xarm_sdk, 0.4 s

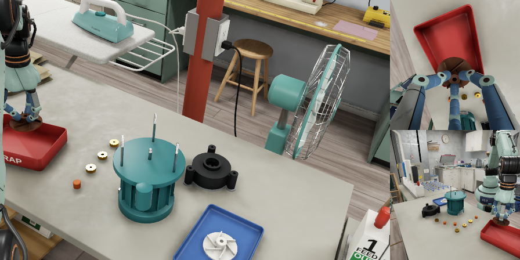R 544 170 124, 1 0 -100, 52 -85 1, 18, tips 0 -17 146, 14 8 146, -15 7 146. Base. Camera -286 -227 733, 82 -4 -58, 4 -99 13
arm.set_servo_cartesian([544.3, 169.7, 123.9, 179.7, -0.2, 31.2])
arm.set_gripper_position(105)
arm.move_thumb(0.0, -17.4, 146.3)
arm.move_index(14.2, 8.3, 146.0)
arm.move_middle(-14.8, 7.4, 146.1)
base.move(0.0, 0.0, 0.0)

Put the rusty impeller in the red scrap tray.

arm.set_servo_cartesian([555.8, 196.5, 90.9, 179.9, -0.4, 43.2])
arm.set_gripper_position(14)
arm.move_thumb(0.0, -6.3, 140.7)
arm.move_index(1.3, 0.2, 138.5)
arm.move_middle(-2.7, -0.4, 139.1)
base.move(-0.2, -0.1, 0.0)
